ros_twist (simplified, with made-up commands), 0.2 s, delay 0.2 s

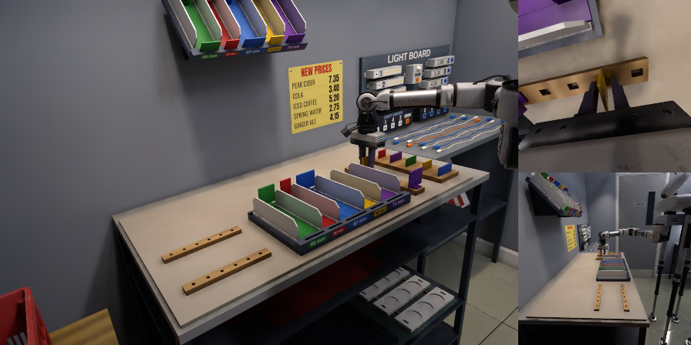R 756 -144 52, 0 0 -100, 100 1 0, 24. Base. Camera -8 740 484, 81 -47 -36, -53 -84 -9

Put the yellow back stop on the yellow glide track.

twist: {linear: {x: 0.000, y: 0.000, z: 0.000}, angular: {x: 0.00, y: 0.00, z: 0.00}}
gripper: {position: 0.000}
cmd_vel: {linear: {x: 0.000, y: 0.000}, angular: {z: 0.00}}
